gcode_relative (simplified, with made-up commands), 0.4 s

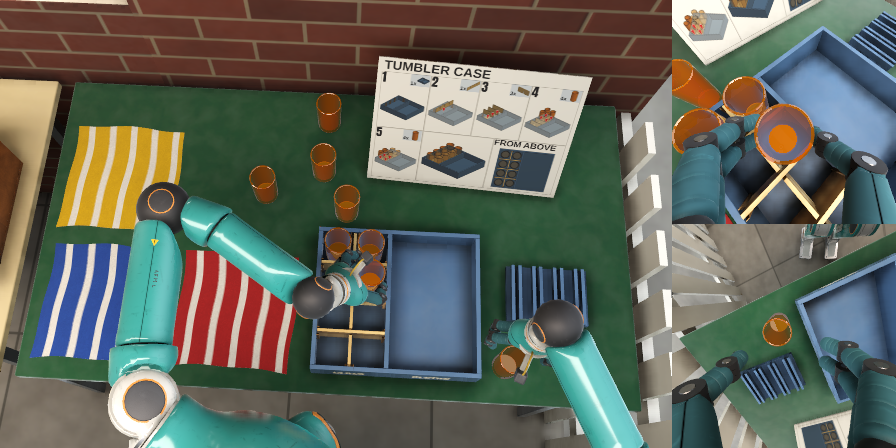R 467 -277 190, 0 0 -100, -6 100 0, 79, tips 0 -49 145, 12 47 147, -12 47 147. L 484 33 117, 56 -21 -80, -36 -93 0, 47, tips 0 32 145, 12 -31 146, -12 -32 146. Base. Camera 129 -93 1461, 29 17 -94, 47 -88 -1

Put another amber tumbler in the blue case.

T1 G91 G1 X0.0 Y0.0 Z0.0 A0.0 B0.0 C0.0 S79.5
T2 G91 G1 X0.6 Y0.2 Z-9.5 A0.0 B0.0 C0.0 S31.8
